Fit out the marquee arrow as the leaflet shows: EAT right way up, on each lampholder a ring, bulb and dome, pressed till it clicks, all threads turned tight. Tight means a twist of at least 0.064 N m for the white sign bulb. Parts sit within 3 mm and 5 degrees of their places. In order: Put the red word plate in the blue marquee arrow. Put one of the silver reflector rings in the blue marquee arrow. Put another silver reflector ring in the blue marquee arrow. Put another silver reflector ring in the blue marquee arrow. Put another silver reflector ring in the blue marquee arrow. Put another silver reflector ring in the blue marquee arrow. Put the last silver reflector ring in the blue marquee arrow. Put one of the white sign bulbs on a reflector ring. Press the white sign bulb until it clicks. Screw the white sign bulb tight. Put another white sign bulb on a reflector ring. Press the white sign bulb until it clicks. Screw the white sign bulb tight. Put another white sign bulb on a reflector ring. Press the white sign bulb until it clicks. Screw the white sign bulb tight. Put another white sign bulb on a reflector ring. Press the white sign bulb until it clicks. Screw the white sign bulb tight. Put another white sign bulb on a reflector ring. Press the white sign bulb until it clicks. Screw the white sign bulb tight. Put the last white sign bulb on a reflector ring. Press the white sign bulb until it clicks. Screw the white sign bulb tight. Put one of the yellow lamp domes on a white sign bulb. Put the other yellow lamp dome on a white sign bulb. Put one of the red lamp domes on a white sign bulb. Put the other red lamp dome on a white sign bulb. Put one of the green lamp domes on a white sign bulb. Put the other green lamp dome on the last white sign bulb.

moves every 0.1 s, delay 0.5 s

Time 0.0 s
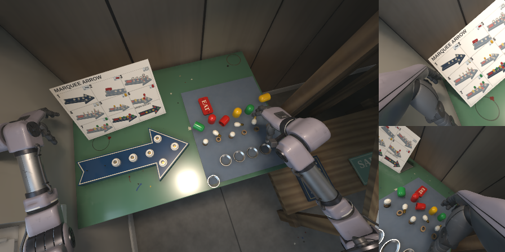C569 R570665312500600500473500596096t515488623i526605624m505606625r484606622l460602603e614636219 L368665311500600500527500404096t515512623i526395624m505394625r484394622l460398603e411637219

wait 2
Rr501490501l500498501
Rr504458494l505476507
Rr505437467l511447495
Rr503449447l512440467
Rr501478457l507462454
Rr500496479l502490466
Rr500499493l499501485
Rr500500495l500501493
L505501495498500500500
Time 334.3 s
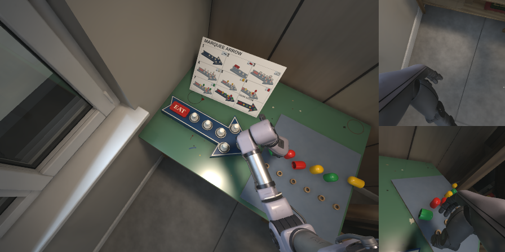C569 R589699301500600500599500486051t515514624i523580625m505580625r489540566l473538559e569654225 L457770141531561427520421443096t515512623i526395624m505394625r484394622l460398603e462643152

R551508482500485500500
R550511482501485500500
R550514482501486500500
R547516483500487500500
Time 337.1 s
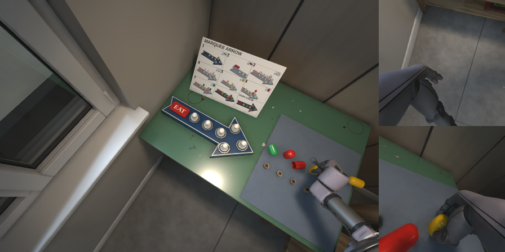C569 R651724282500600499589500546034t515522625i523571626m505572626r489540566l473538559e620625206 L457770141530561427520421442096t515512623i526395624m505394625r484394622l460398603e462643152

R493474503500497500500r500501497l500500498
R483470507500494500500
R470473512500490500500t504532488i499484496m500482494r500501498l500501498
R460478516500487500500
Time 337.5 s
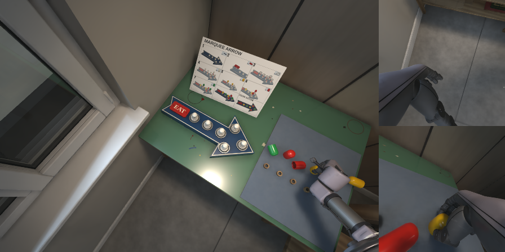C569 R651724282500600499589501546032t515525624i523571625m505572625r489540561l473538556e620625206 L456770141530561427520421442096t515512623i526395624m505394625r484394622l460398603e462643152

R454481518500485500500r500501498l500501498
R450483520500484500500
R449485521500483500500
R448488520500483501500r500501499l500501499
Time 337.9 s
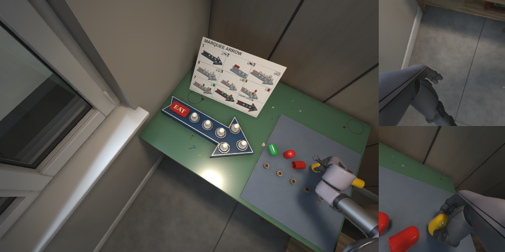C569 R646712284500600500585500552031t514524624i523570625m505572625r488541558l473538554e628616205 L457770141531561427520421443096t515512623i526395624m505394625r484394622l460398603e462644152

R449489520500483501500
R449490520500483500500
R449492521500483500500
R448493521500483501500
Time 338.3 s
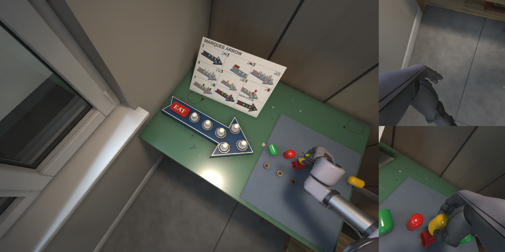C569 R626704292501600500572499570031t514525624i523571625m505572625r488542556l473539552e627616204 L457770141530561427520421442096t515512623i526395624m505394625r484394622l460398603e462643152

R448493521500483500500t504531489l500501500
R447493521500483500500
R448494520500483500500
R448495520500483500500
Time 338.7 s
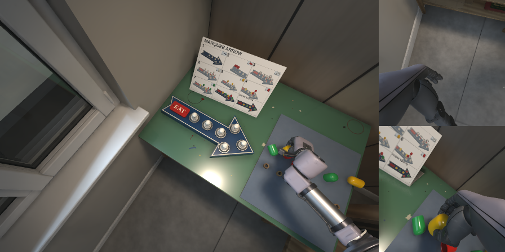C569 R604699300501600500552500586031t514525624i523571625m505572625r488543555l472540551e616629203 L457770141530561427520421442096t515512623i526395624m505394625r484394622l460398603e462643152

R448497521500483500500
R448498521500482500500
R449500520500482500500t504530490i499484496
R449502521500483501500
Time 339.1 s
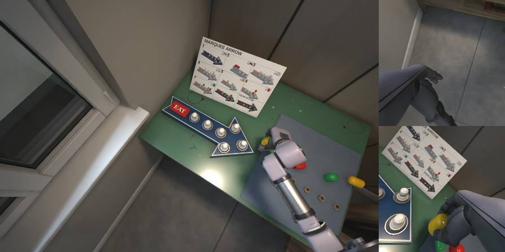C569 R581697309501600500529500596032t514525624i523570625m505572625r488543555l472541551e595644205 L456770141530561427520421442096t515512623i526395624m505394625r484394622l460398603e462643152

R452505519500485501500
R458507517500486500500
R471507511500490500500
R484506506500495500500t503530490i499486496m500484494
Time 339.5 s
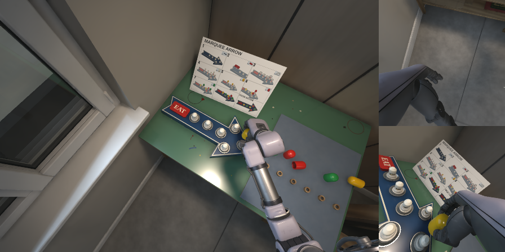C569 R558695318501600500503500600032t514525624i523570625m505572625r488543555l472541551e572653213 L457770141530561427520421442096t515512623i526395624m505394625r484394622l460398603e462643152

R494505502500498500500
Rt503529490
R501501500
R501501500
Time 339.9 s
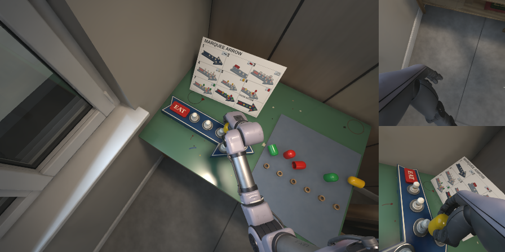C569 R539698326501600500481500598032t515524624i523570625m505572625r488543555l472541551e554655222 L456770141530561427520421442096t515512623i526395624m505394625r484394622l460398603e462643152

Rt504530490
hold
hold
R499509499499500502500
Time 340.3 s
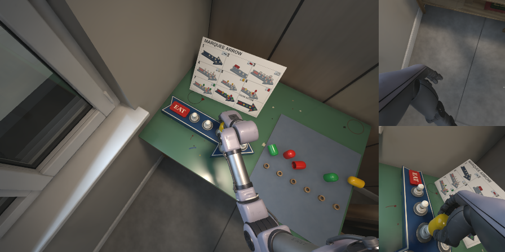C569 R536699327501600500478500598032t514524624i523570625m505572625r488543555l472541551e550654224 L457770141530561427520421442096t515512623i526395624m505394625r484394622l460398603e462644152

R498517499498500503500
R499522499
R499521500
R499517500
R500513500
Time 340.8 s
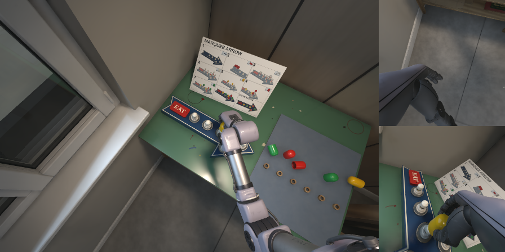C569 R536700327501600500478500598032t514524624i523570625m505572625r488543555l472541551e550654224 L457770141530561427520421442096t515512623i526395624m505394625r484394622l460398603e462644152

R500510499
R500509498
R500507497
R501508495
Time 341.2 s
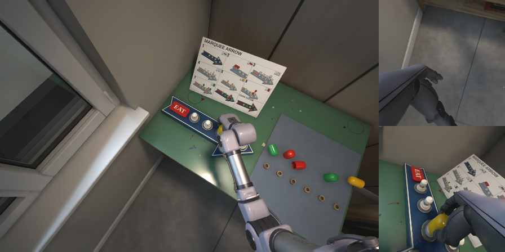C569 R536708327499600498478502597032t514524624i523570625m505572625r488543555l472541551e552654224 L457770141530561427520421442096t515512623i526395624m505394625r484394622l460398603e462644152

R501511494
R501513492t504531489i499485496m500484494
R501514492t504532488
R501514491t504532488m500483494
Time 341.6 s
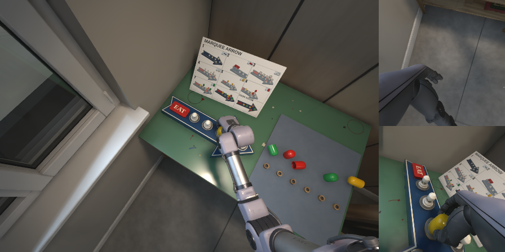C569 R535713327499600499478501598032t514524624i523570625m505571625r488543555l472541551e552654224 L457770141530561427520421442096t515512623i526395624m505394625r484394622l460398603e462643152

Ri499484496
hold
hold
R501511493
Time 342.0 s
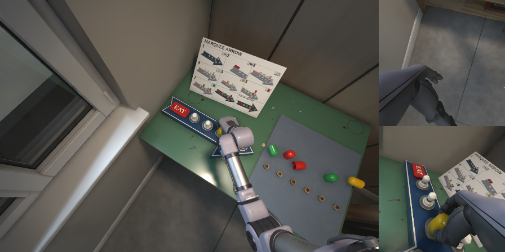C569 R536713326498600500478500598031t515524624i523570625m505572625r488543555l472541551e552655223 L457771141530561427520421442096t515512623i526395624m505394625r484394622l460398603e462644152

R501508494
R500504497
R500500499
R500497500
R500496501
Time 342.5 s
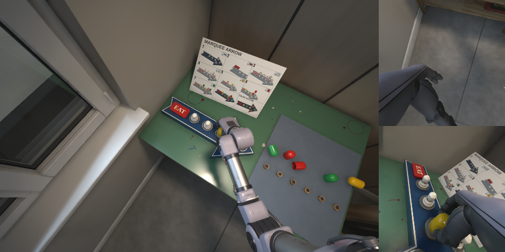C569 R536713326498600500478499598031t515525624i523570625m505572624r488543555l472541551e552655223 L457771141530561427520421442096t515512623i526395624m505394625r484394622l460398603e462644152

R500496501
hold
hold
R500498501t502517496i499492498m500491498
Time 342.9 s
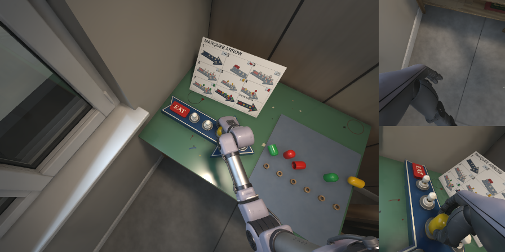C569 R536713326498600499478501598032t515525624i523570625m505572625r488543555l472541551e552654224 L457770141530561427520421442096t515512623i526395624m505394625r484394622l460398603e462643152

R500500501t500501500i500499500m500499500
Rt500499500i500501500m500501500
R500500500
Ri500501500m500501500
Rt500500499i500502500m500501500
Rt500496500i501505500m500505500r500500501
Rt500491500i501508500m500509500r500498505l500498504
Rt501491500r500499505l500499504
Rt501495500m500503500r500499505l500499504
Rm500499500r500499505l500499504
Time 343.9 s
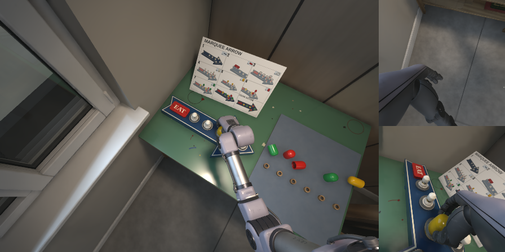C569 R536713327499600498478501598036t514522624i523572625m505574625r488543555l472541551e552654225 L457770141530561427520421442096t515512623i526395624m505394625r484394622l460398603e462643152

R500494500r500499505l500499504
R500485500r500499504l500499503
R503476499l500499502
R508471497499501499500
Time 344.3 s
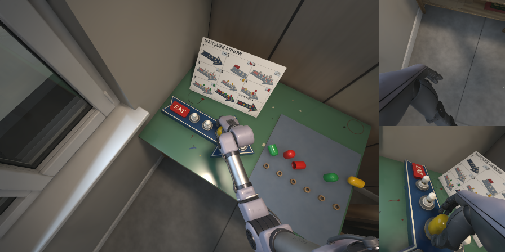C569 R536713327499600498478501598053t515513624i523580625m505582625r488542560l473539554e552654225 L457770141530561427520421442096t515512623i526395624m505394625r484394622l460398603e462643152

R519474493499502498500
R531482489499503496500
R543488485499504495500
R549493483498505495500
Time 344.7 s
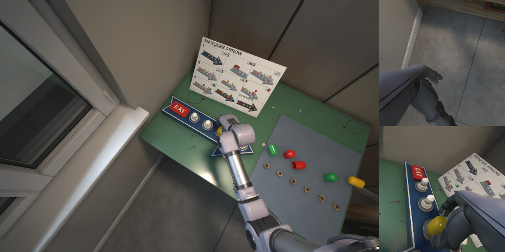C569 R536708327499600498478501598053t515513624i524580625m505581625r489540565l473538559e552654224 L456770141530561427520421442096t515512623i526395624m505394625r484394622l460398603e462643152

R551496482498505494500
R551498482498505494500
R551499482498505494500
R551500483498505494500
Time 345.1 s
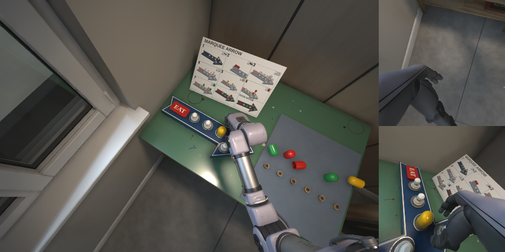C569 R546698323503600497481503598053t515513624i524580625m505581625r489540566l473537560e557655222 L456770141530561427520421442096t515512623i526395624m505394625r484394622l460398603e462644152

R550502483498506494500
R551503482498506494500
R551504482498505494500
R552505482497505494500
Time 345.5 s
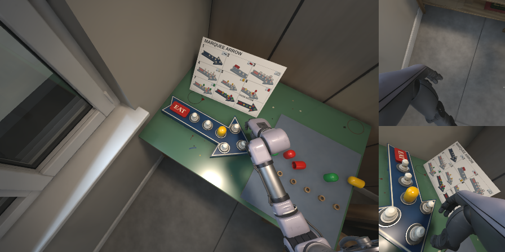C569 R568697315510599494489507599053t515513624i524580625m505581625r489540566l473537560e578652215 L456770141530561427520421443096t515512623i526395624m505394625r484394622l460398603e462644152

R551505483497506495500
R551505483497506495500
R552505482497506494500
R551506482497506494500
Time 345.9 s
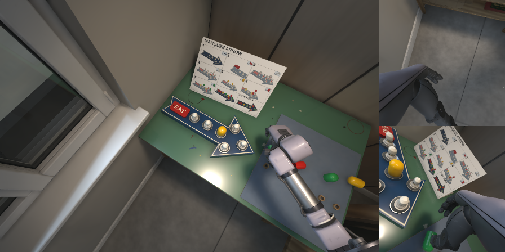C569 R590697308519598490498510599053t515513624i524580625m505581625r489540566l473537560e601642210 L456770141530561427520421443096t515512623i526395624m505394625r484394622l460398603e462643152

R551506482497506495500
R551506483497505495500
R552506483496505494500
R550507483496506495500
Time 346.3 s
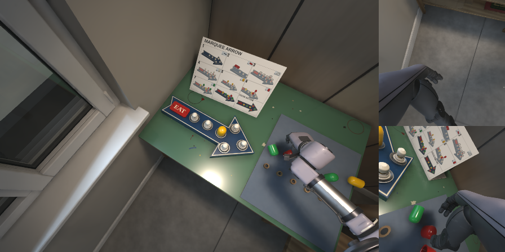C569 R613700300525595484508514599053t515513624i524580625m505581625r489540566l473537560e622625210 L457770141530561427520421442096t515512623i526395624m505394625r484394622l460398603e462644152

R551508483496506495500
R551509483496506495500
R550510483496506495500
R550512483496506495500
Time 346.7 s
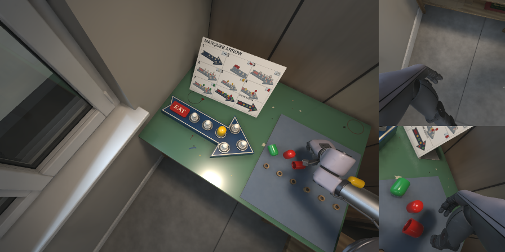C569 R635702292531592478517518597053t515513624i524580625m505581625r489540566l473537560e634608213 L457770141531561427520421442096t515512623i526395624m505394625r484394622l460398603e462644152

R550513483496506495500
R549514483496506496500
R545515485496506496500
R540515487497505496500
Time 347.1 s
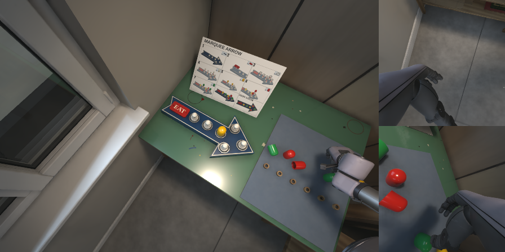C569 R658706284535588469527522594053t515513624i524580625m505581625r489540566l473537560e637601216 L457770141530561427520421442096t515512623i526395624m505394625r484394622l460398603e462644152

R528513491498503497500
R516509494498501498500
R506506498
R501504500500500499500
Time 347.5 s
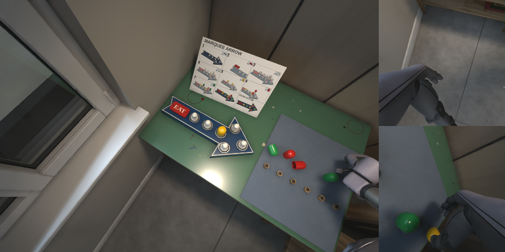C569 R680711277537584460537526589053t515513624i524580625m505581625r489540566l473537560e634608216 L457770141530561427520421442096t515512623i526395624m505394625r484394622l460398603e462643152

R500502500
hold
hold
R501504499
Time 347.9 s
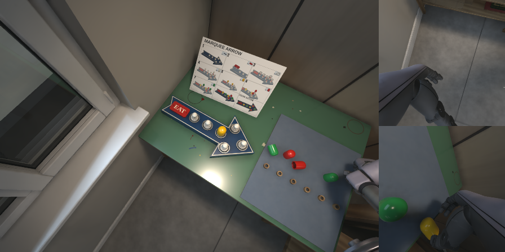C569 R690716273537581456542528586053t515513624i524580625m505581625r489540566l473537560e629617219 L457770141530561427520421442096t515512623i526395624m505394625r484394622l460398603e462643152

R502509496
R503515493
R504519492
R503518493
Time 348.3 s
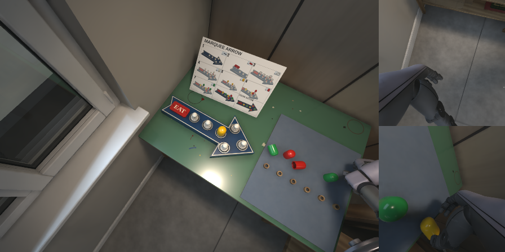C569 R690716273538581456542527586053t515513624i524580625m505581625r489540566l473537560e628619220 L457770141530561427520421442096t515512623i526395624m505394625r484394622l460398603e462644152

R502514494500500499500t500502500i500498500m500498500
R502509496t500506500i500495500m500495500
R502505498t500509500i499492500m500492500
R501502499t500511500i499490500m500490500
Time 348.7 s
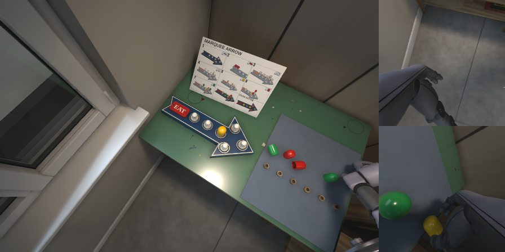C569 R692721271538581456542528586053t515513624i524580625m505581625r489540566l473537560e625623221 L457770141530561427520421442096t515512623i526395624m505394625r484394622l460398603e462643152

Rt500510500i499489500m500489500
Rt500503499i500498499m500498499
Rt502517496i500494498m500494497r500500498l500500498
Rt503531490i499488496m500489494r500500497
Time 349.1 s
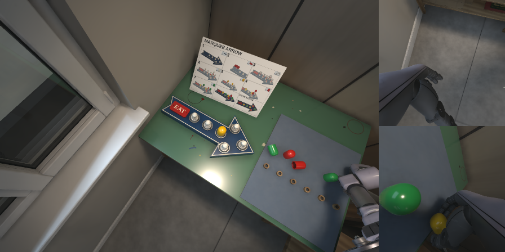C569 R693726269539581456542527587046t515516624i523577625m505577625r489540566l473537560e619629225 L457770141530561427520421442096t515512623i526395624m505394625r484394622l460398603e462643152

R500500500t503533489i499485496m500486495l500500497
R500499500t504533489i499483496m500484495r500500497
R500492500r500500497l500500498
R500484501l500500498
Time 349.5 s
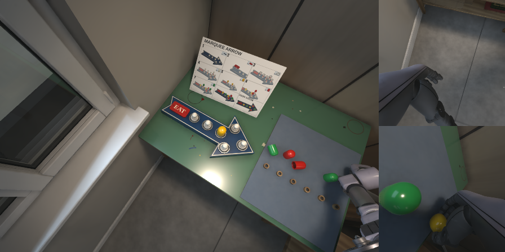C569 R693727268539581456542527586036t515520624i523571625m505571626r489540566l473537559e619629225 L457770141530561427520421442096t515512623i526395624m505394625r484394622l460398603e462644152

R496476505501499502500r500500497l500500498
R488472510503499504500
R477475517504497507500r500501497l500501498
R467480523505496509500
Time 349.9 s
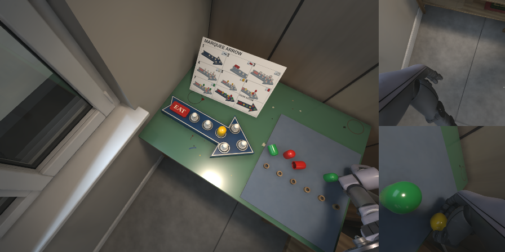C569 R693726268538581456542527586033t515523624i523571625m505571625r489540562l473537556e619629225 L456770141530561427520421442096t515512623i526395624m505394625r484394622l460398603e462644152

R461483527506495511500
R460485528507495512500r500501499l500501498
R459486529507495512500
R459488529506496512500
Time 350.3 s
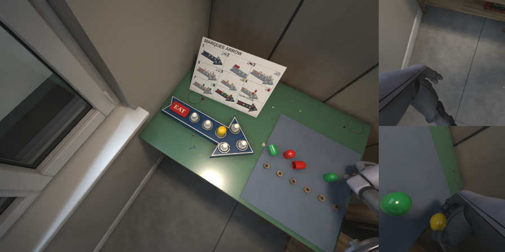C569 R689716271537583459540526588033t515522624i523571625m505571625r489540559l473537554e628618218 L457770141531561427520421443096t515512623i526395624m505394625r484394622l460398603e462644152

R457489530506496512500
R457490530505496512500
R457491529505495512500
R457492529505495511500
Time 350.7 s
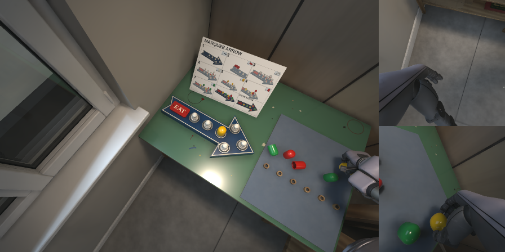C569 R672709283526592469529523593033t515522624i523571625m505571625r488542557l473539552e636604218 L457770141531561427520421443096t515512623i526395624m505394625r484394622l460398603e462644152

R457493528505496511500
R455494528505496511500
R455494527504496511500
R456495525503497511500
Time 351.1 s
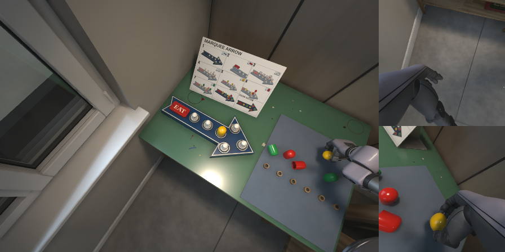C569 R653705296511597478520519596033t515522624i523571625m505570625r488542556l472539551e639599222 L457770141530561427520421443096t515512623i526395624m505394625r484394622l460398603e462643152

R454495525504497511500
R454495524504497511500
R454496523503497511500
R453496523503496510500
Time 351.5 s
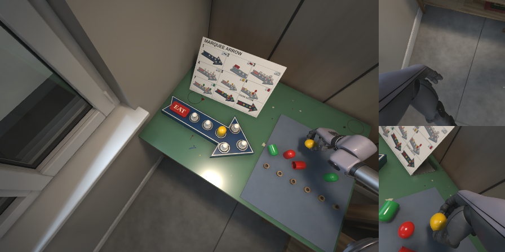C569 R634702309497599485511515598033t515522624i523571625m505570625r488542556l472539551e637603224 L456770141530561427520421442096t515512623i526395624m505394625r484394622l460398603e462644152

R452496522503496510500
R453496519502497510500
R452496519502497511500
R452496518502497511500
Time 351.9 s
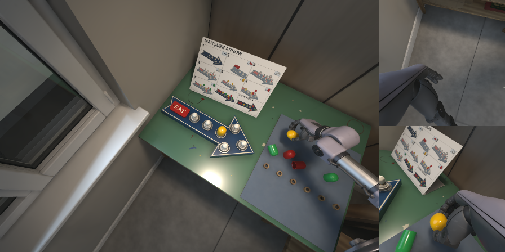C569 R613700319481598490504511599033t515522624i523571625m505570625r488542556l472539551e631614226 L456770141530561427520421442096t515512623i526395624m505394625r484394622l460398603e462643152

R451496518501497510500
R451497517501498510500
R449498516501498511500
R449498514501497511500
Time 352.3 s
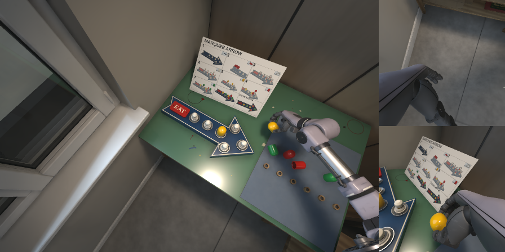C569 R592698328467594492497508600033t515522624i523571625m505570625r488542556l472539551e620628229 L457770141530561427520421442096t515512623i526395624m505394625r484394622l460398603e462643152

R449499513501497511500
R450499513500497511500
R449500512500497511500
R449500511500497511500
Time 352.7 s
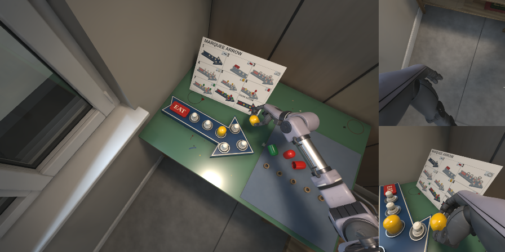C569 R570697336453588492492505600033t515522624i523571625m505570625r488542556l472539551e607639235 L456770141530561427520421442096t515512623i526395624m505394625r484394622l460398603e462643152

R448502510499497511500
R448503510499498511500
R449504510499498512500
R449505508499497512500
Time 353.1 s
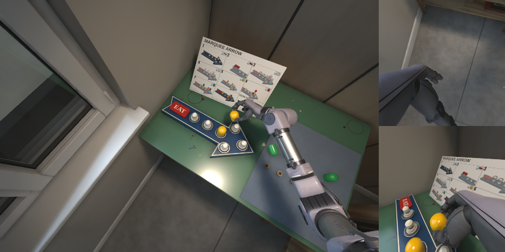C569 R548696341440579490487503599033t515522624i523571625m505570625r488542556l472539551e591646241 L456770141530561427520421442096t515512623i526395624m505394625r484394622l460398603e462643152

R454505507499497511500
R461505506499498509500
R474506505499499505500
R486506503499500503500
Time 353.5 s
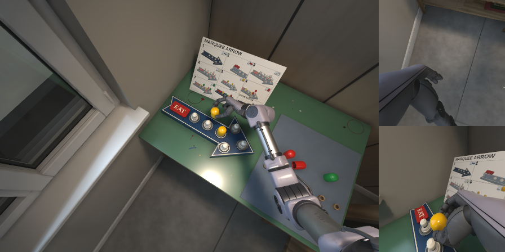C569 R525697346428568486483501598033t515522624i523571625m505570625r488542556l472539551e575649248 L457770141530561427520421442096t515512623i526395624m505394625r484394622l460398603e462643152

R496504501
R500502500500500500500
R500502500
hold
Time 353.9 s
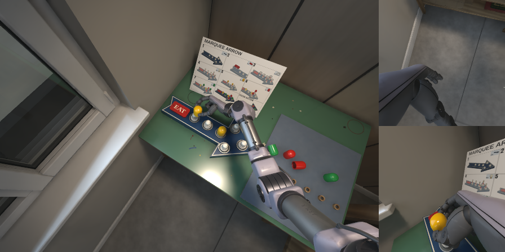C569 R506698348419556482478500598033t515522624i523571625m505570625r488542556l472539551e562648255 L457770141530561427520421442096t515512623i526395624m505394625r484394622l460398603e462643152

hold
Rt505533488r500501499l500501500
hold
hold
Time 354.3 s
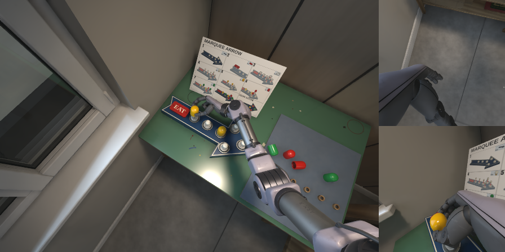C569 R504700349418555482478500598033t515522624i523571625m505570625r488542556l472539551e559647258 L457770141530561427520421442096t515512623i526395624m505394625r484394622l460398603e462643152

R501506499
R501513499501500500500
R501518500
R501521501501500499500
R501520501501500499500
